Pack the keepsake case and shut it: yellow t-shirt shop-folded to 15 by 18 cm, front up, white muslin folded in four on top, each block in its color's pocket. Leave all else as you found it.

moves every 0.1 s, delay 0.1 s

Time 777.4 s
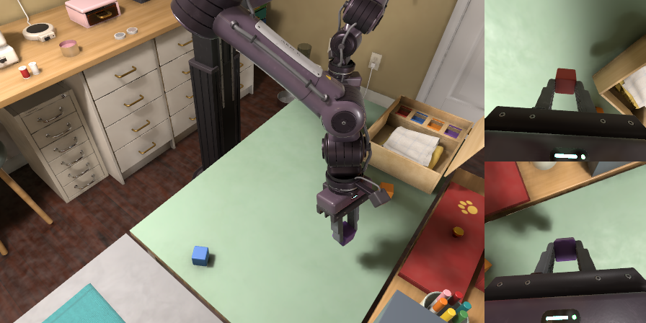C546 R553658348516596477419500442033e484550389 L566656448500599486600500497033e607570517

R498492510 L529497514500488500500e509494517
R499493510500499500500 L528499513500488500500
R499493510 L529500513500488500500
R499494509500499500500 L531500514500487500500
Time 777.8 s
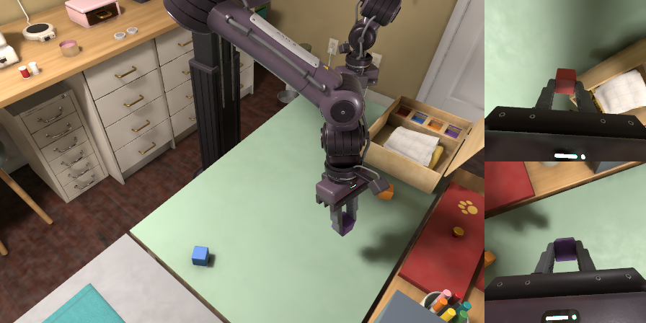C546 R553655352517596478420500440033e481548389 L580655453502599486599500517033e611568526

R499495508 L533499514500486500500
R499496507 L534500515500485499500
R499496506 L535500515500484499500
R500497504500499500500 L535500515500484500500
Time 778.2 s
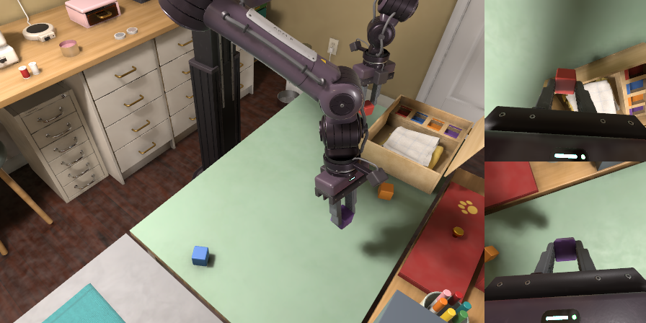C546 R553653355517596478420500440033e479547389 L594655459505599487593500537033e614568535

R500497503 L535500514500485500500e504495513
L534501514500485500500
L533500514500486500500
L530500513500487500500
